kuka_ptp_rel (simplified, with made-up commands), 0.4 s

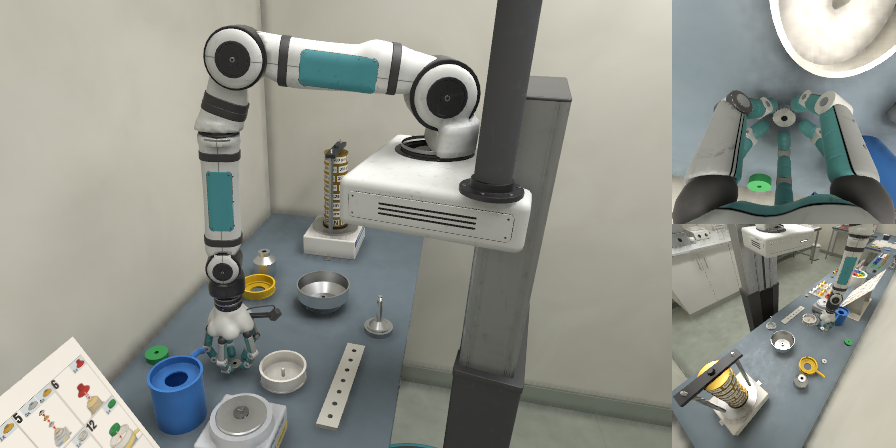R joints -22 75 102 -6 3 -36, 440 156 27, 0 -1 -100, 43 90 -1, 38, tips 0 -26 147, 26 -9 147, 16 22 147, -16 22 147, -26 -8 147. Torso joints 918. Base. Camera -96 858 749, 35 -84 -41, -92 -39 1

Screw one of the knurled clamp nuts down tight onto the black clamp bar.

PTP_REL {A1 -0.03, A2 1.26, A3 -1.15, A4 1.04, A5 -0.06, A6 -1.27}
GRIP(23.2)
SET_thumb({thumb_x 0.0, thumb_y 5.8, thumb_z 0.0})
SET_index({index_x -5.3, index_y 1.9, index_z 0.1})
SET_middle({middle_x -3.2, middle_y -5.4, middle_z 0.1})
SET_ring({ring_x 3.2, ring_y -4.3, ring_z 0.1})
SET_little({little_x 5.3, little_y 1.1, little_z 0.1})
